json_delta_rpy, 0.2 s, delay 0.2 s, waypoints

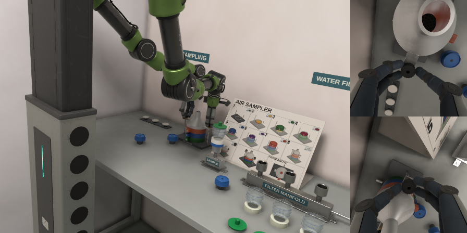R 619 -71 128, -5 -3 -100, -85 -52 6, 21, tips 0 -21 145, 12 17 146, -12 18 146. L 618 88 126, 6 2 -100, -97 -22 -6, 21, tips 0 21 145, 12 -18 146, -12 -18 146. Base. Camera -529 -871 582, 71 64 -30, 69 -72 9

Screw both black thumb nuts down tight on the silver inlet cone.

{"right": {"position": {"x": -0.9, "y": 1.0, "z": 4.2}, "rotation": {"roll": -0.5, "pitch": 0.3, "yaw": 50.4}, "grip": 0.21, "thumb": {"thumb_x": 0.0, "thumb_y": -1.6, "thumb_z": 0.2}, "index": {"index_x": 0.0, "index_y": 5.3, "index_z": 0.6}, "middle": {"middle_x": 0.0, "middle_y": 2.8, "middle_z": 0.1}}, "left": {"position": {"x": -0.1, "y": 0.2, "z": 4.2}, "rotation": {"roll": 0.0, "pitch": -0.3, "yaw": 50.5}, "grip": 0.22, "thumb": {"thumb_x": 0.0, "thumb_y": 1.4, "thumb_z": 0.0}, "index": {"index_x": 0.0, "index_y": -4.9, "index_z": 0.1}, "middle": {"middle_x": 0.0, "middle_y": -4.6, "middle_z": 0.0}}, "base": {"forward": -0.2, "left": -0.3, "turn_left": 0.0}}
